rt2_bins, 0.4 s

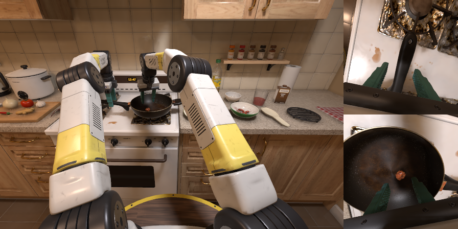R 796 157 121, 32 14 -94, -40 92 0, 52. L 794 372 111, 15 5 -99, 99 6 15, 60. Camera -43 3 516, 86 1 -51, 1 -100 0

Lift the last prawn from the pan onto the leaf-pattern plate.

0 134 131 110 128 127 128 135 131 129 109 128 127 127 148
